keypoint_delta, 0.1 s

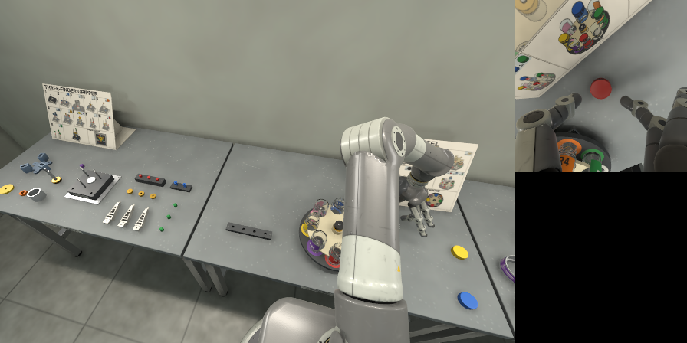R 550 780 490, 1 100 -1, 64 -2 -77, 68, tips 0 -47 175, 30 124 157, 0 45 178, -30 124 157. Base. Camera 854, 0 75 66, 100 0 0

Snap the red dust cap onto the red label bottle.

R499524500506500493494500508t500505501i500499501m500495501r500500499 B500500500
